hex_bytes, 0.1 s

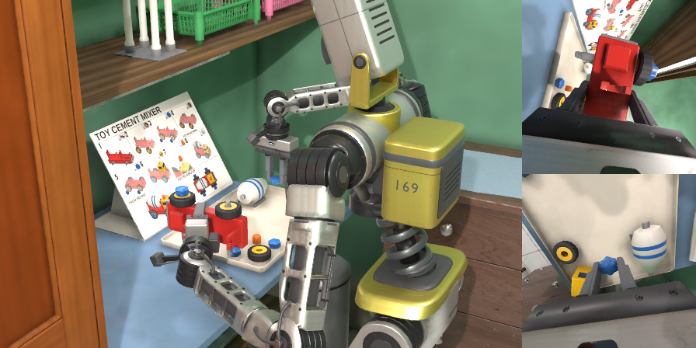R 31 816 1928, 0 100 1, -83 -1 56, 29. L -143 766 1558, 1 0 100, 0 -100 0, 70. Base. Camera 913, -1 38 92, 100 1 0

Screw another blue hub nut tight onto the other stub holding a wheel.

8F67B97618137EE760FD9800800800800800800754800800800
